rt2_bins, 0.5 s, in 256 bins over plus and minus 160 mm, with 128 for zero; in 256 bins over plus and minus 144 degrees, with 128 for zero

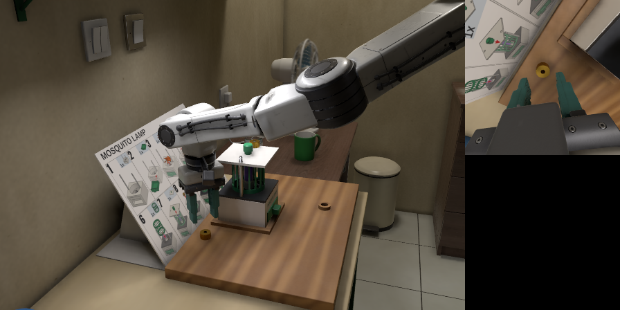R 880 -138 852, 0 0 -100, -93 -37 0, 42. Base. Camera 857 764 1359, -5 -93 -37, -100 6 -3

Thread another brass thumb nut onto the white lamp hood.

0 129 128 122 128 128 128 142 128 128 128
